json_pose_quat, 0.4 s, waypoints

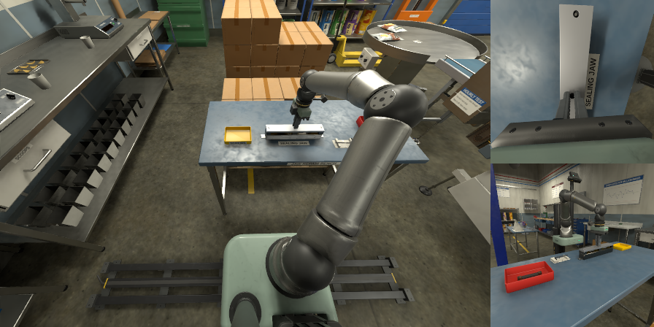R 628 -119 78, 0 0 -100, -99 -12 0, 8. Base. Camera 5 148 633, 58 -1 -81, -2 -100 0
{"arm": {"position": [0.628, -0.119, 0.078], "rotation": [0.002, -0.748, 0.664, 0.002], "gripper": 0.008}, "base": [0.000, 0.000, 0.000]}

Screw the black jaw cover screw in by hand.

{"arm": {"rotation": [0.003, -0.372, 0.928, 0.001], "gripper": 0.000}}
